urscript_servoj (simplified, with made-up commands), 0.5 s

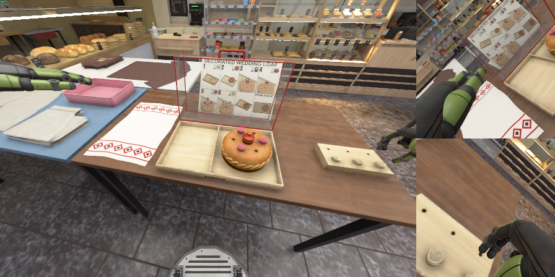R joints 60 95 -58 77 100 -57 -12, 414 -639 100, 0 1 -100, 99 -12 0, 43, tips 15 18 124, 24 76 126, 7 76 125, -10 40 66, -21 39 60. L joints 83 88 -37 116 109 -84 6, 358 338 304, 16 -9 -98, -86 48 -18, 29, tips 55 -104 74, 27 -144 96, 4 -153 102, -18 -145 97, -40 -125 83. Torso joints 346. Base. Camera 101 -1 478, 72 0 -70, 0 -100 0
right: servoj([1.0542, 1.6600, -1.0113, 1.3463, 1.7381, -0.9903, -0.2106])
right: rq_move(140)
right: set_thumb([0.015, 0.018, 0.124])
right: set_index([0.024, 0.076, 0.126])
right: set_middle([0.007, 0.076, 0.125])
right: set_ring([-0.010, 0.040, 0.066])
right: set_little([-0.021, 0.039, 0.060])
left: servoj([1.4571, 1.5430, -0.6381, 2.0298, 1.9048, -1.4619, 0.1088])
left: rq_move(177)
left: set_thumb([0.055, -0.104, 0.074])
left: set_index([0.027, -0.144, 0.096])
left: set_middle([0.004, -0.153, 0.102])
left: set_ring([-0.018, -0.145, 0.097])
left: set_little([-0.040, -0.125, 0.083])
set_torso([0.346])
set_base([0.000, 0.000, 0.0000])

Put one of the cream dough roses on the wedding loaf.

right: servoj([1.0298, 1.6712, -1.0370, 1.3347, 1.7205, -0.9451, -0.1672])
right: rq_move(139)
left: rq_move(178)
left: set_ring([-0.017, -0.144, 0.098])
left: set_little([-0.040, -0.125, 0.084])
set_base([0.000, 0.000, -0.0001])
